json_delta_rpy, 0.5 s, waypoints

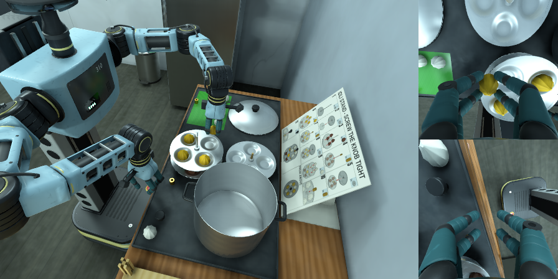R 353 -176 860, 0 -1 -100, -99 17 0, 28, tips 18 -22 131, 19 22 131, -19 22 131, -19 -22 131. L 512 75 932, -1 1 -100, 13 -99 -1, 16, tips 19 17 130, 19 -15 130, -19 -18 131, -19 18 131. Base. Camera 630 -539 1556, -14 66 -74, 96 27 5

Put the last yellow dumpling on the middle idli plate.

{"right": {"position": {"x": 0.0, "y": -0.2, "z": -0.1}, "thumb": {"thumb_x": 0.0, "thumb_y": -0.2, "thumb_z": 0.0}, "index": {"index_x": 0.0, "index_y": 0.2, "index_z": 0.1}, "middle": {"middle_x": 0.0, "middle_y": -0.6, "middle_z": 0.3}, "ring": {"ring_x": 0.0, "ring_y": 0.3, "ring_z": 0.2}}, "left": {"position": {"x": -0.9, "y": -43.1, "z": -22.4}, "rotation": {"roll": -0.2, "pitch": -0.3, "yaw": 2.7}, "grip": 0.10, "thumb": {"thumb_x": 0.0, "thumb_y": -1.6, "thumb_z": -0.3}, "index": {"index_x": 0.0, "index_y": 2.5, "index_z": -0.5}, "middle": {"middle_x": 0.0, "middle_y": 7.6, "middle_z": -2.2}, "ring": {"ring_x": 0.0, "ring_y": -6.7, "ring_z": -1.9}}, "base": {"forward": -0.1, "left": 0.1, "turn_left": 0.0}}
